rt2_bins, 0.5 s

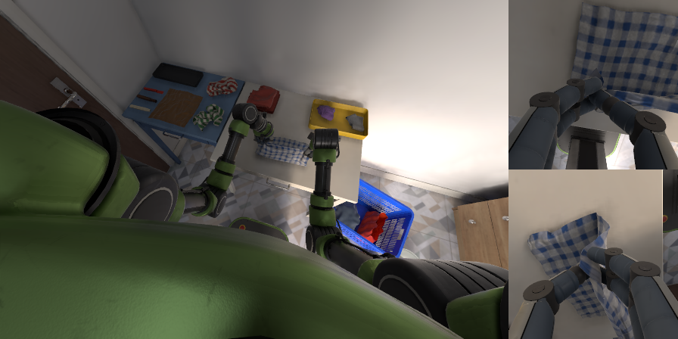R 545 -106 890, 1 10 -100, -98 20 1, 0, tips 0 -2 144, 12 2 146, -12 3 147. L 541 118 891, 16 0 -99, 13 -99 2, 0, tips 0 4 144, 12 0 146, -12 -3 146. Base. Camera 89 18 1610, 37 12 -92, 31 -95 0

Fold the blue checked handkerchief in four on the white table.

0 154 129 109 125 149 134 255 128 128 128 128 128 128 128 128 128 152 129 109 127 141 125 254 128 128 128 128 128 128 128 128 128 128 128 128
